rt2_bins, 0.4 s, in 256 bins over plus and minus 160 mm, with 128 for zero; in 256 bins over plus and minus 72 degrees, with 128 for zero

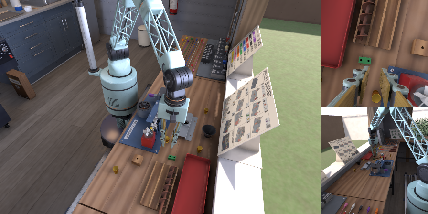R -589 -578 93, -11 2 -99, -8 100 2, 26. Base. Camera -1151 -692 823, 72 21 -66, 30 -95 3

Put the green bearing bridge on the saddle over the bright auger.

0 113 108 102 128 118 131 217 128 128 128
